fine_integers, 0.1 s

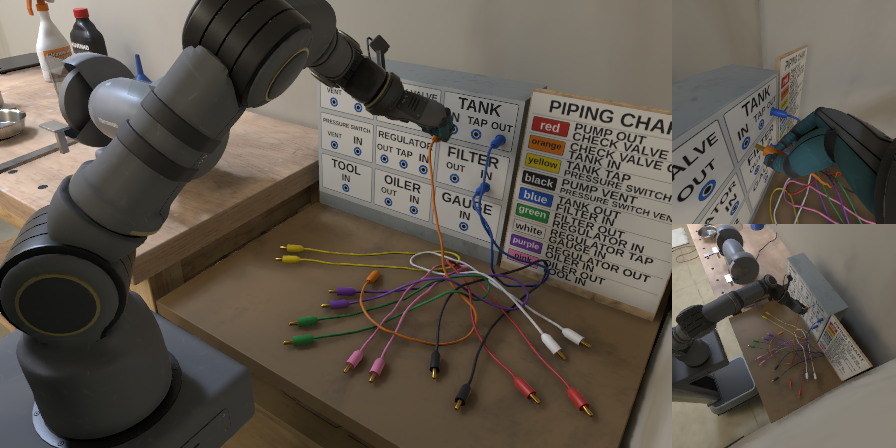R 626 -91 236, 67 0 -74, -1 -100 0, 3, tips 17 28 104, 14 48 105, 6 38 53. Base. Camera -119 -434 550, 69 51 -51, 59 -81 -1
62643,-9149,23557,29335,-193,11230,267,1744,2769,10439,1400,4799,10547,573,3795,5294,0,0,0

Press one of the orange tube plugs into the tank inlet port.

62653,-9149,23558,29336,-197,11226,0,1813,4660,9736,1672,2832,9653,572,3799,5289,6,1,0
